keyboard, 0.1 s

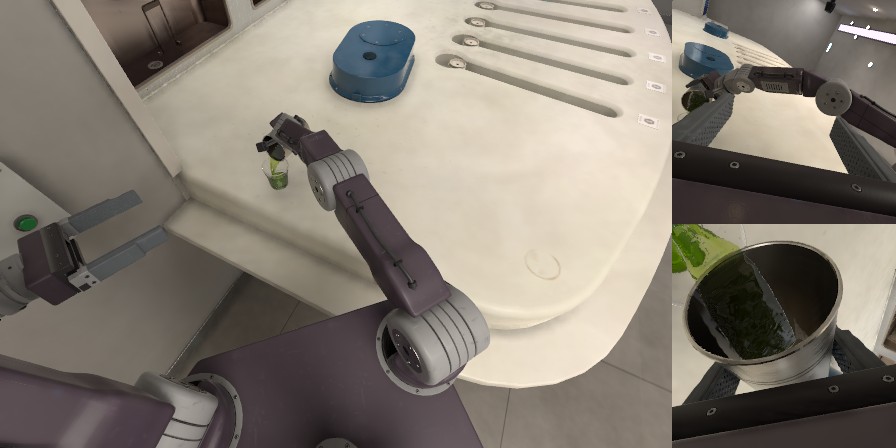R -147 634 755, -13 66 74, -61 -64 47, 85. L -300 374 259, 73 7 68, 68 -18 -71, 110. Camera 768, 0 84 55, 100 0 0

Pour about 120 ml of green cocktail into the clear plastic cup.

R> r1 s1 l1 x10
